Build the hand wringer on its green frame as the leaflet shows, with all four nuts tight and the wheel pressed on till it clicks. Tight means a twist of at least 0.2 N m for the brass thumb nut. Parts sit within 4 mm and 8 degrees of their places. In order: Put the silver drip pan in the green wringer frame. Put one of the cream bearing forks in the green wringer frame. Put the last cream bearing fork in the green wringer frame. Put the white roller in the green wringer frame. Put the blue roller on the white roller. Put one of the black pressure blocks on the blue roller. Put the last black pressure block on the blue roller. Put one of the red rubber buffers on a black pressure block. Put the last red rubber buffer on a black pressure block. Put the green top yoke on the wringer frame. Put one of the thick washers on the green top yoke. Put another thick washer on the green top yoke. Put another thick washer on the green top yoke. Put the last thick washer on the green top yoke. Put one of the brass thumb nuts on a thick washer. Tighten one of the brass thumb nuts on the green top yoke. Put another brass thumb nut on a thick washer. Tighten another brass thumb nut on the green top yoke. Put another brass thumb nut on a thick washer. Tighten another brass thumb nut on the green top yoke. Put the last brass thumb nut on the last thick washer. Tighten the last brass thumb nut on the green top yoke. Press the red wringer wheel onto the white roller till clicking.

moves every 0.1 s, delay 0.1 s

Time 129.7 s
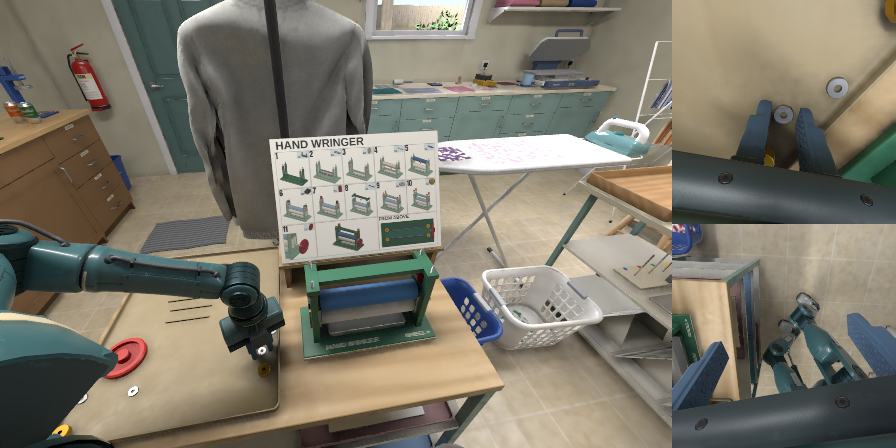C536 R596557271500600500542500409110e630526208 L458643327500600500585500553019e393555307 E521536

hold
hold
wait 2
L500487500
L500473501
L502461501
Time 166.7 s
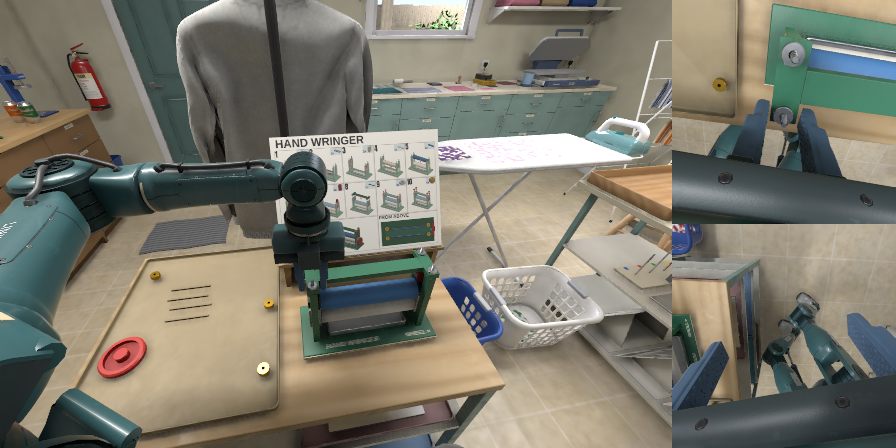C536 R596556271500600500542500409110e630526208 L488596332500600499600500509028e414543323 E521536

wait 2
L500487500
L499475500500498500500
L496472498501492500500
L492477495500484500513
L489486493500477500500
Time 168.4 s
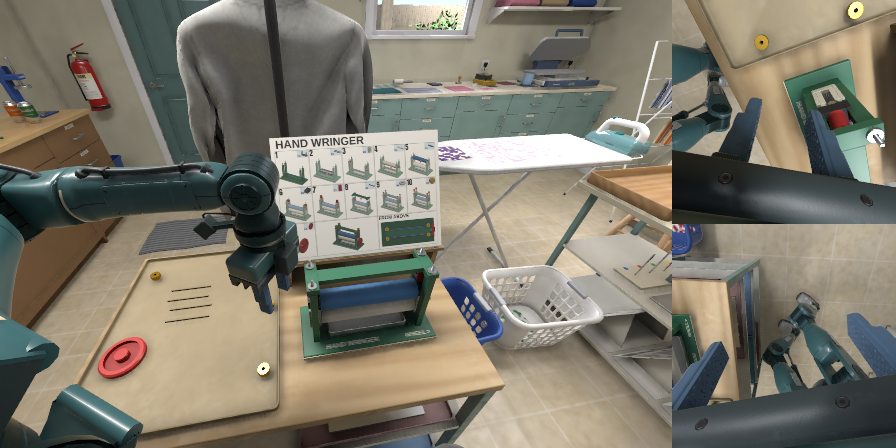C536 R596557271500600500542500409110e630526208 L473594323501600500533500594041e398542313 E521536

L486541491500470500500
L486542490500470500500
L487541491500471500500
L489535492500475500500
L490529494500479499500
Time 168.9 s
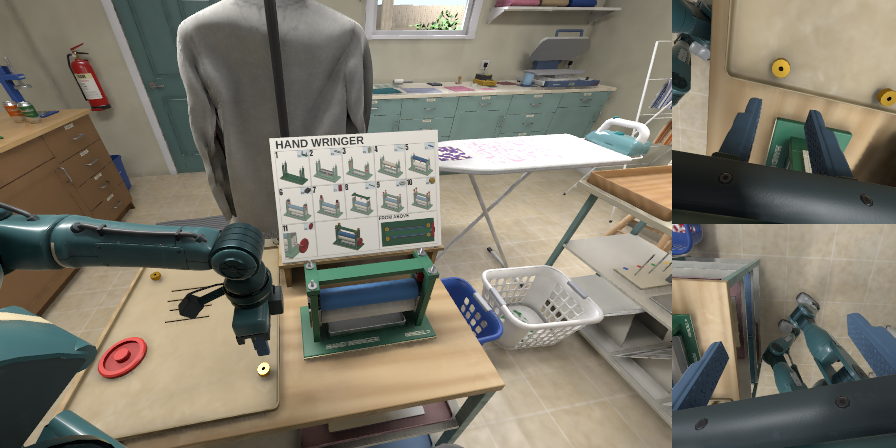C536 R596557271500600500542500409110e630526208 L465618317500600500477500597041e392549307 E521536

L493521495500485499500
L496513497500490500500
L498506499
hold
hold
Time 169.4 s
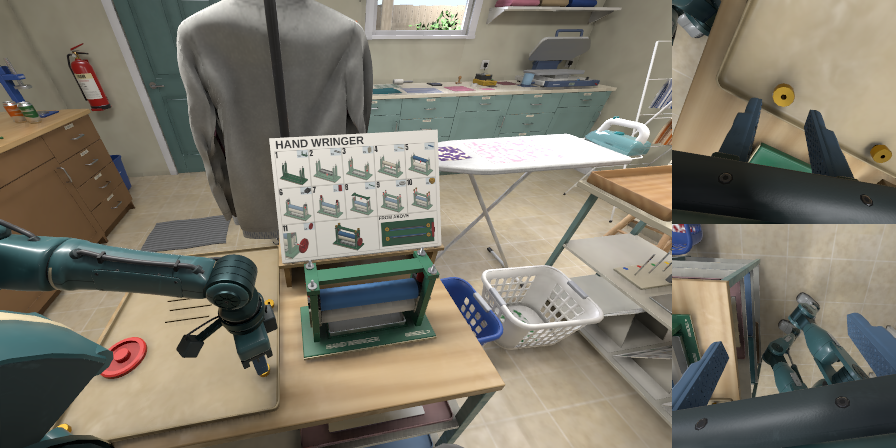C536 R596557271500600500542500409110e630526208 L462628315500600500453500588041e390552305 E521536

hold
hold
L501508500
L501517500
L501521500e506505505
L501520501
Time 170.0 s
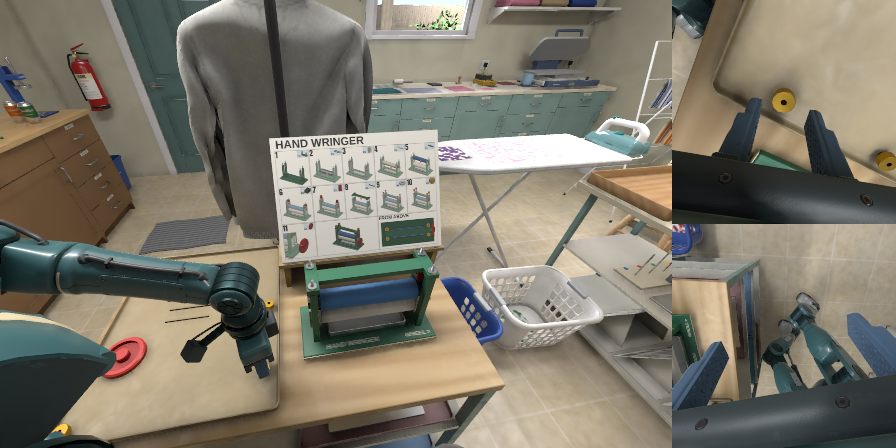C536 R596557271500600500542500409110e630526208 L462633315500600500453500588041e391553305 E521536

L501517501
L500515500
L500508499
hold
L500500500
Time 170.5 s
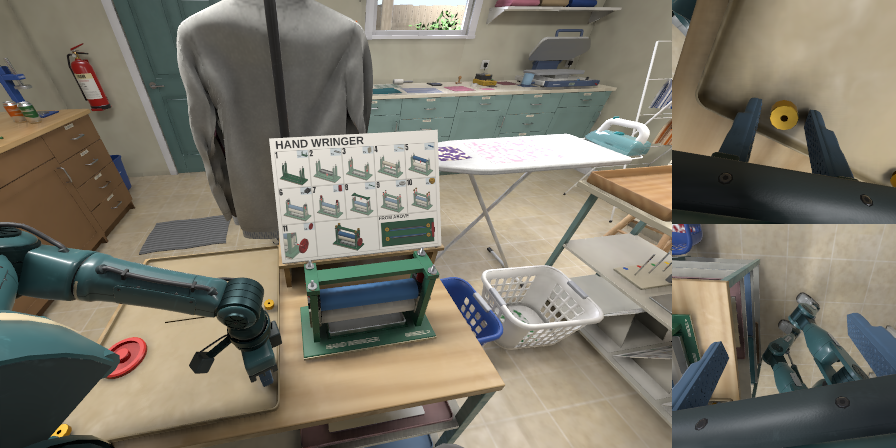C536 R596557271500600500542500409110e630526208 L462640315500600500454500589041e393556307 E521536

L500500500500500500460
hold
hold
hold
hold
hold
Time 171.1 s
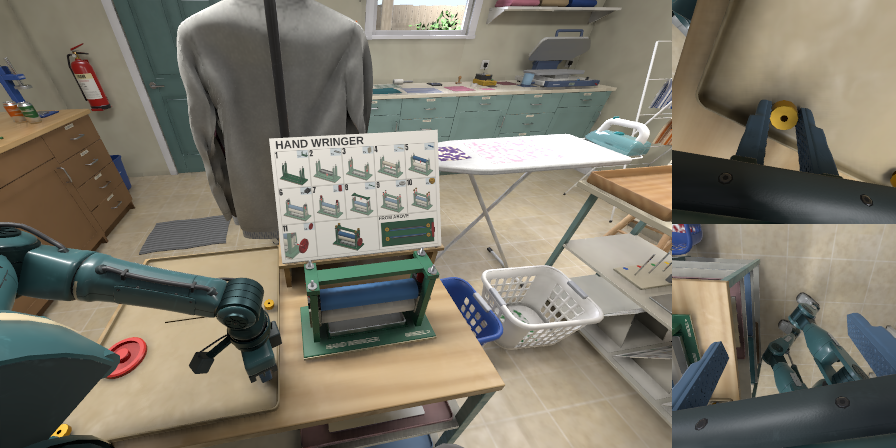C536 R596557271500600500542500409110e630526208 L462640315500600500454500589024e393556307 E521536

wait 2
L500488500
L501474501500499500500
L505464503500496500500
L510458505500493500500
L516451508500490500500
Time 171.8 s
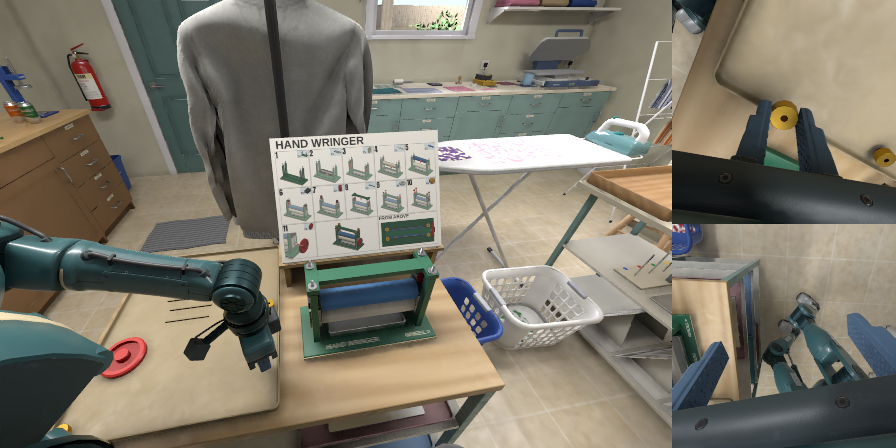C536 R596557271500600500542500409110e630526208 L464628316501600500450500586024e392553306 E521536

L520446510499487501500
L521444511499486501500e516484518
L522444511500486500500e520480519
L523445511500486500500
L525448512500484500500
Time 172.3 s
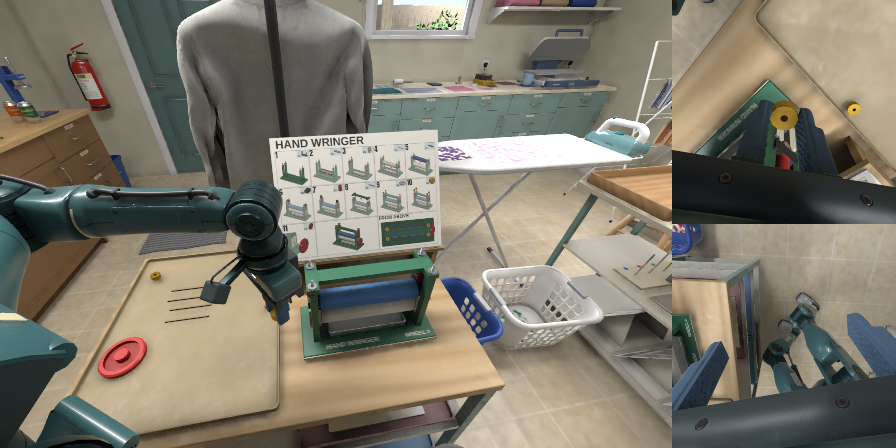C536 R596556271501600500542500409110e630526208 L475597321500600500430500572024e399545314 E521536

L533460517500479500500
L541475521500474500500
L546488522500472500500
L547496523501470500500
L547500523501469500500
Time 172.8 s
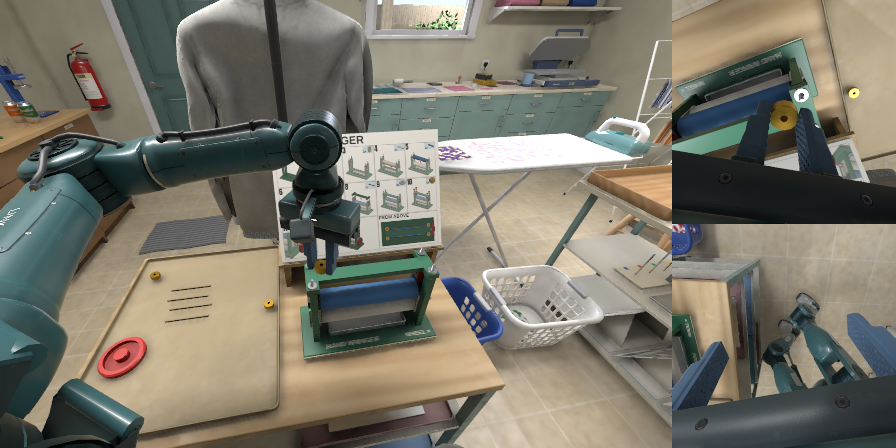C536 R596556271501600500542500409110e630526208 L493582330500600499408500539024e419538326 E521536

L548501524501469499500e548496511
L548501524501469499500e546494507
L547502524501470500500
L548501524501470500500
L548501524501470499500
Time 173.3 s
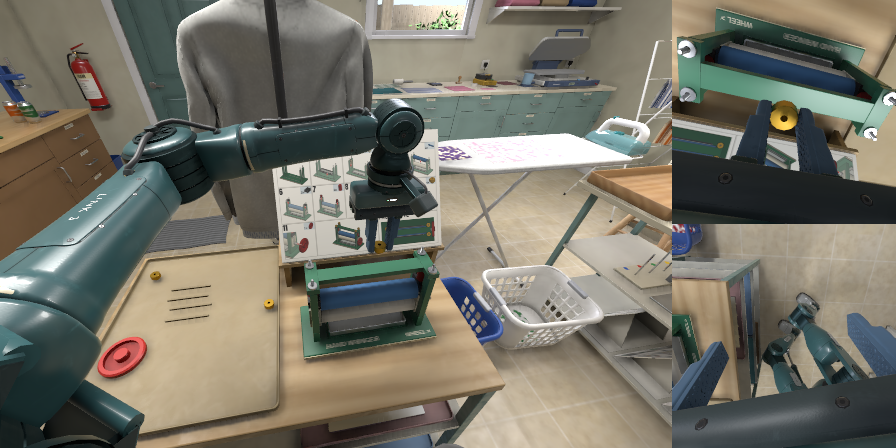C536 R596556271501600500542500409110e630526208 L522581344499600499403499476024e446535331 E521536

L544502522501471499500
L538503520501473499500
L530504516501480499500
L522505512501487500500
L512504507501493500500
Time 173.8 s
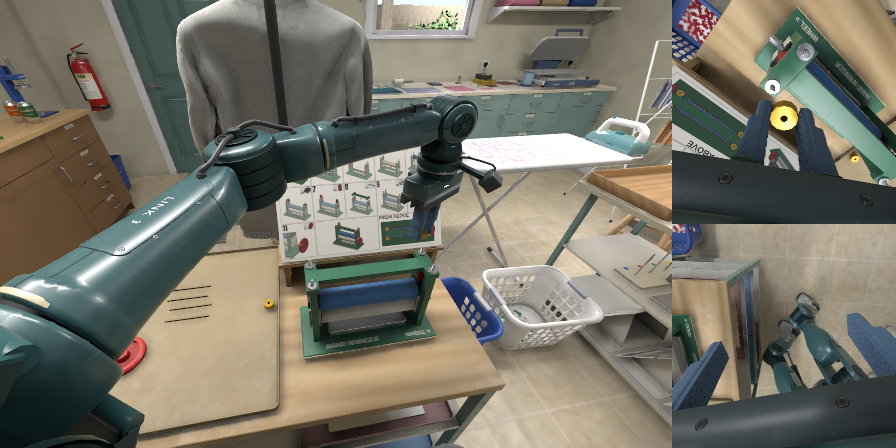C536 R596556271501600500542500409110e630526208 L542582354500600499424499435024e471535327 E521536

hold
hold
L499500501
L500501501
L500507500
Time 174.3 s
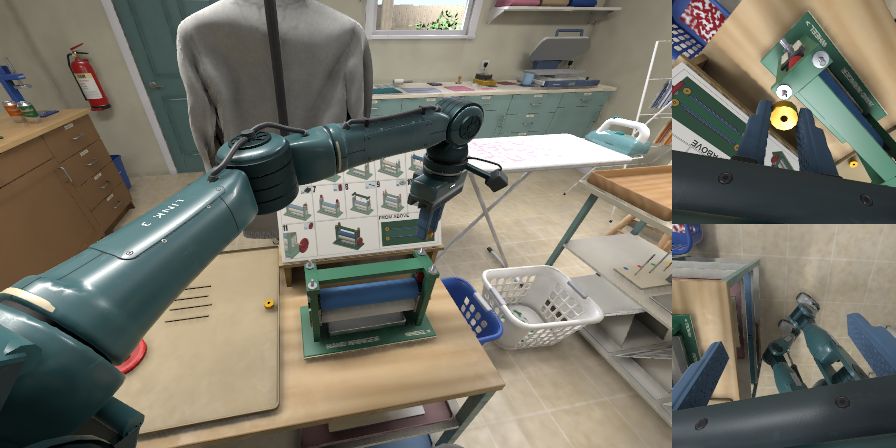C536 R596556271500600500542500409110e630526208 L544583355500600500427500432024e476535326 E521536

L500512500500500499500
L500513500
L500512500
L500510500
L500508500
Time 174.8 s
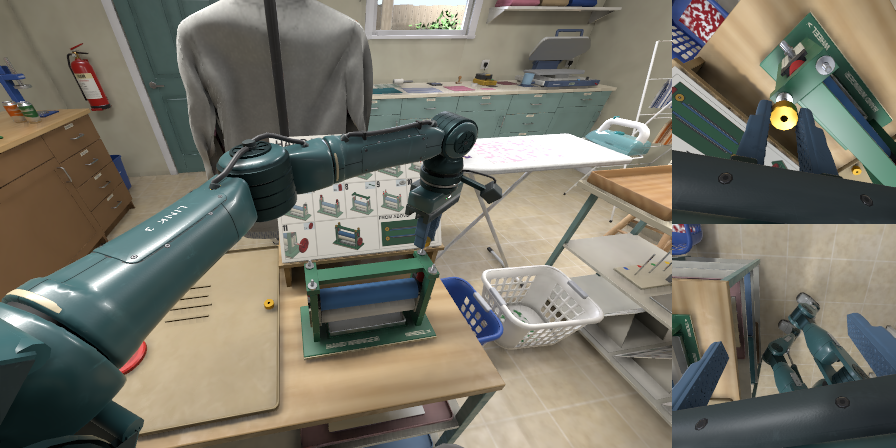C536 R596556271500600500542500409110e630526208 L544589355501600500427500432024e475539326 E521536

hold
hold
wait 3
L500503500
L500506500e501500500
L500505500e500498500
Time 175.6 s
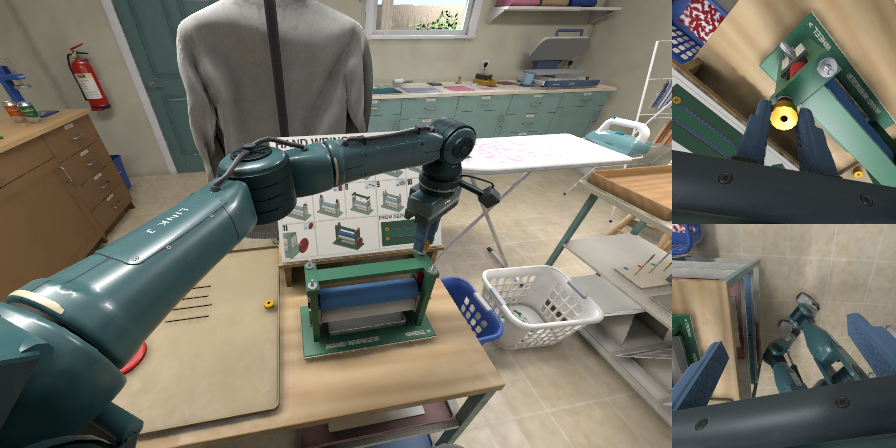C536 R596556271500600500542500409110e630526208 L544591355501600500427501432024e475540326 E521536

hold
hold
hold
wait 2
L500502501500524500500
L500502501500548500500
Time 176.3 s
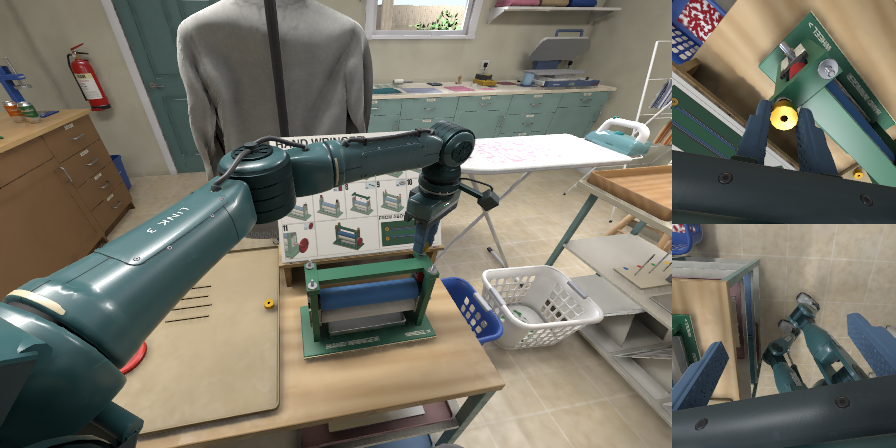C536 R596556271500600500542500409110e630526208 L544592355501600500424500435024e475539326 E521536

L500502501500557500500
L500502501500558500500e501499499
L500502501500559500500
L500502501500559500500
L500502501500558500500
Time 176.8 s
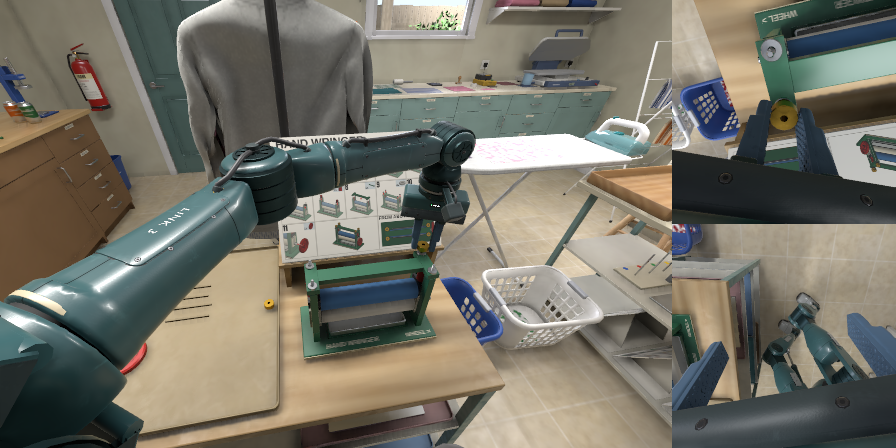C536 R596556271500600501542500409110e630526208 L544592355500600499407500536024e475540326 E521536

L500502501499558500500e501500500
L500502501499558500500
L500502501500558500500
Re499500500 L500502501500559500500e500499500
L500502501500559500500
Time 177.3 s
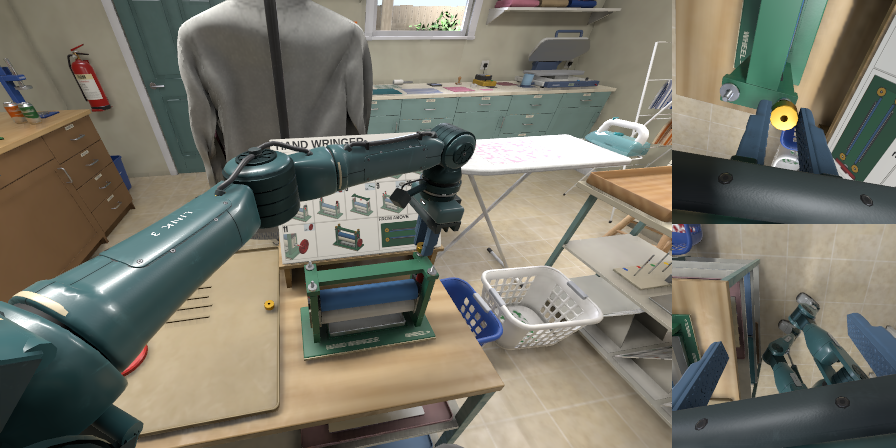C536 R596557271500600500542500409110e630526208 L544593355499600499489501599024e476541326 E521536

L500502501500558500500
L500502501500558500500
L500502501500558500500e499500500
L500502501500558500500
L500502501500558500500
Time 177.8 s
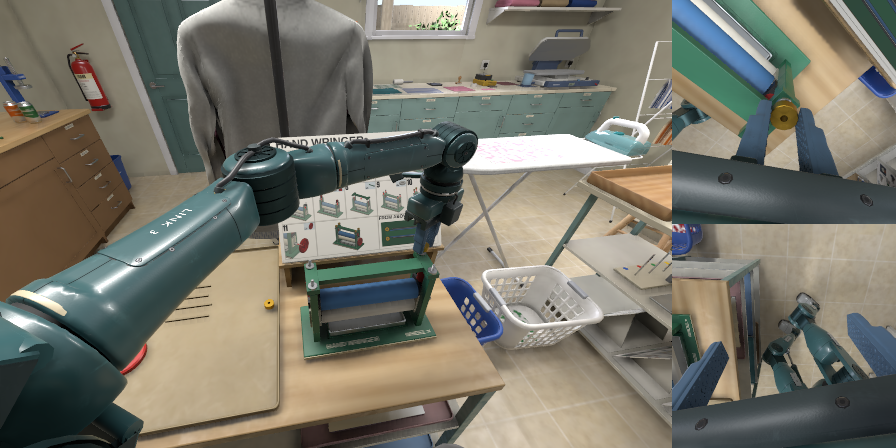C536 R596556271500600501542500409110e630525208 L544592355499600500583501555024e476540326 E521536

L500502501500558500500e499499500
Re501504501 L500502501500559500500
L500502501500559500500
L500502501500558500500
L500502501500554500500e499499500
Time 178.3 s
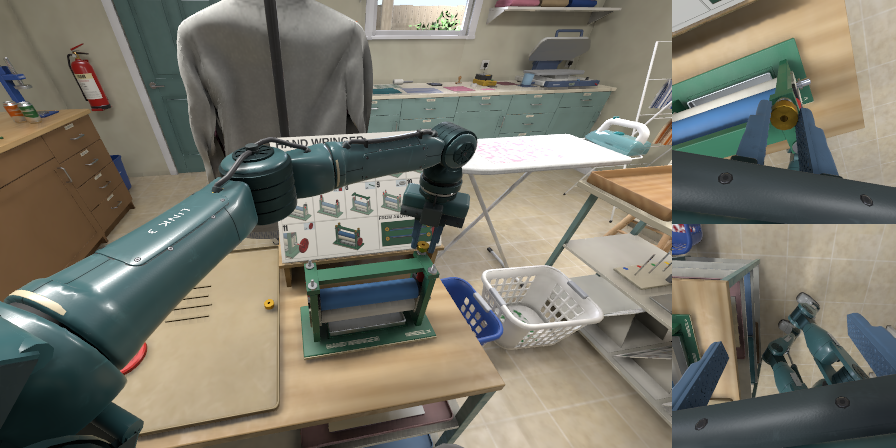C536 R596557271500600500542500409110e630526208 L544592355500600501587501451024e475540326 E521536

L500502501500534500500
L500502501500512500500
hold
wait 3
L500502501500500500514
L500502501500500500506
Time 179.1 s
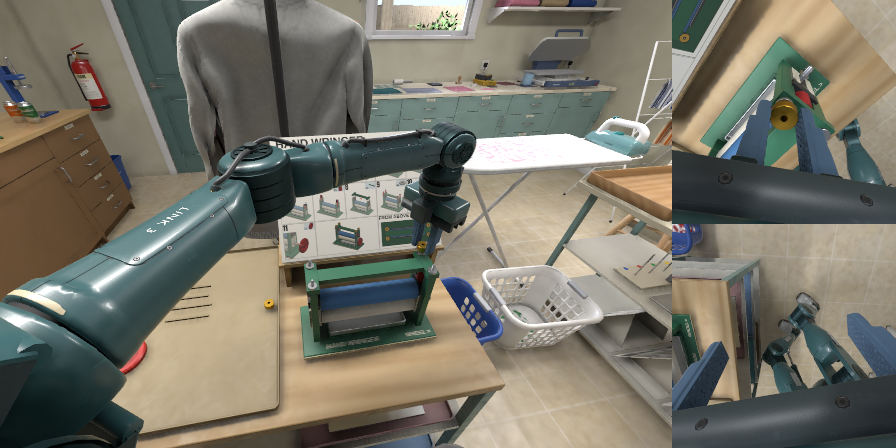C536 R596556271500600500542500409110e630526209 L544592355500600501560501420024e475539326 E521536

hold
hold
L500499500500498500500
L500500500500481500500
L500500500500459500500
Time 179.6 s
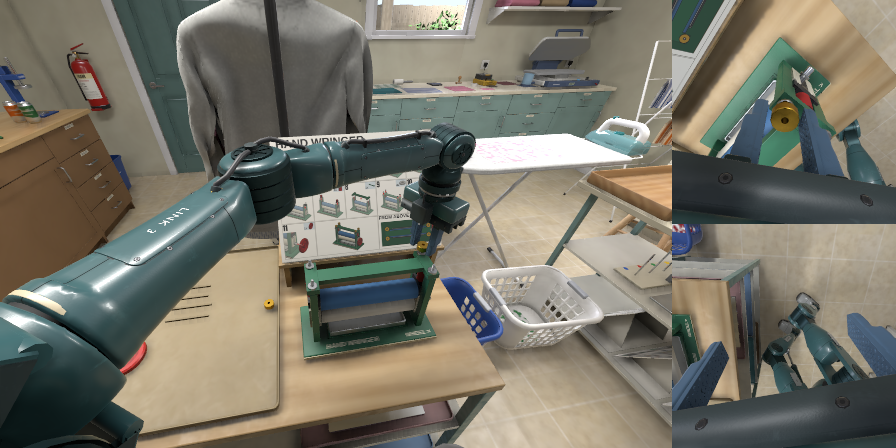C536 R596556271500600500542500409110e630526208 L544593355500600501561501421030e475540326 E521536

L500500500500447500500e503499500
L500500500500444500500
L500500499500444500500
Re499500500 L500500499500445500500e502499499
L501500500500445500500
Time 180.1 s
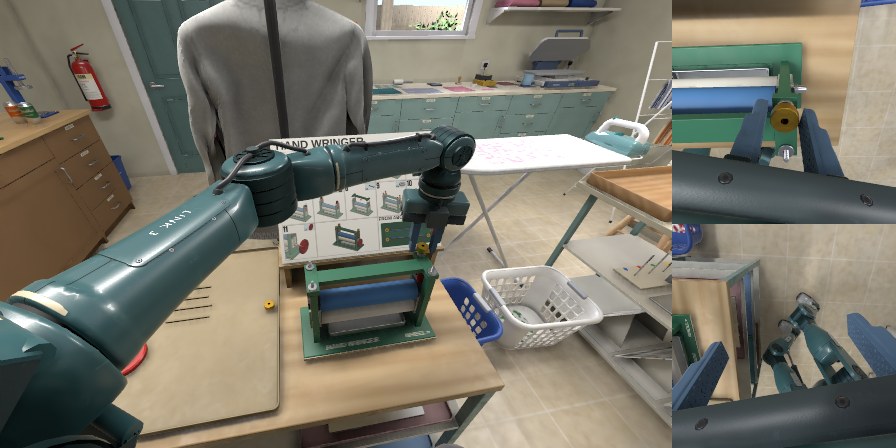C536 R596557271501600500542500409110e630526208 L544593355500600500600500502030e475541326 E521536

L501499500500444500500
L500500500500444500500
L500501500500444500500e502499500
L500500500500444500500
L500499500500444500500
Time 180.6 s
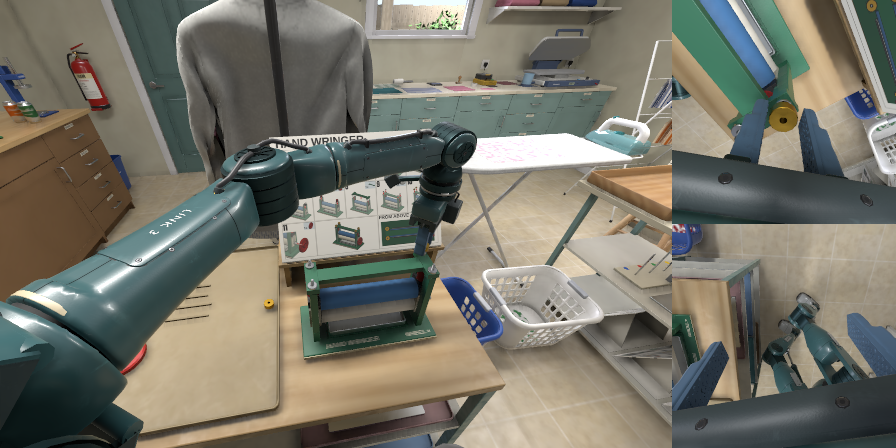C536 R596556271500600500542500409110e630525208 L544592355499600500557500582030e476540326 E521536

L499501500500444500500e499498500
L500500501500445500500
L500499501500445500500
L500500499500444500500
L500501500500444500500
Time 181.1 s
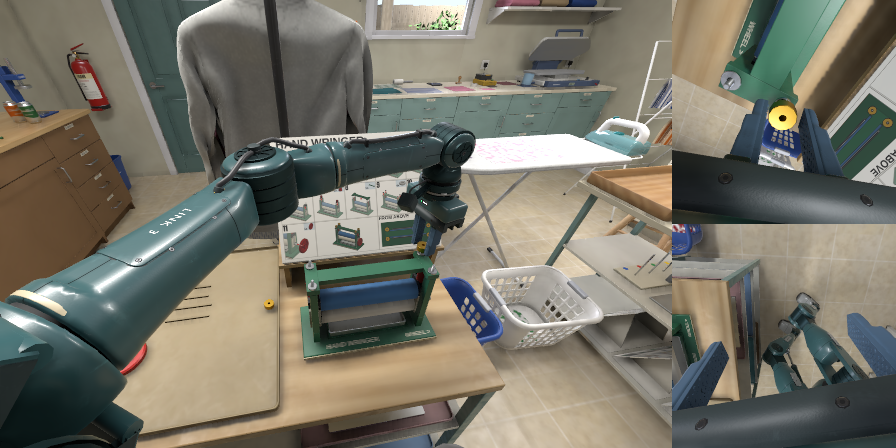C536 R596557271500600500542500409110e630526208 L544593355500600499457500590030e476540326 E521536

L500500500500444500500e499500501
Re500502502 L500500500500444500500
L500500500500444500500
L500500500500444500500e499499501
L499500500500445500500
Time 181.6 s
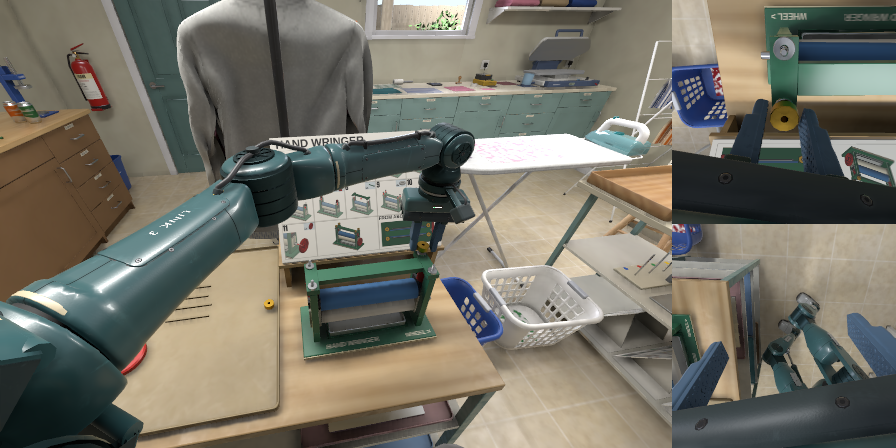C536 R596557271500600500542500409110e630526208 L544593355501600499400500495030e475541326 E521536

L499500500500445500500
L500500500500444500500e499499501
L500500500501444500500
L500500500501446500470
L500500500500463500500
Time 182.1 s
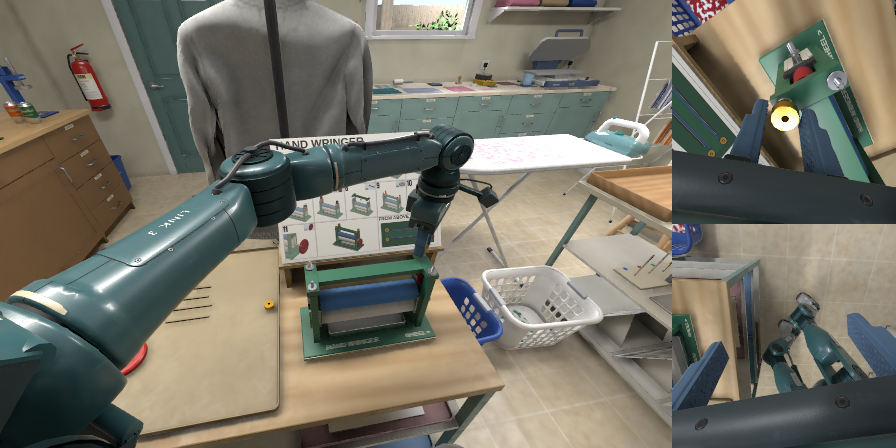C536 R596557271500600500542500409110e630526208 L544593355501600500455501411030e474541326 E521536

L500500500500485500500
hold
L501500501500502500500
L501500501500519500500e500497501
L501500501500542499500
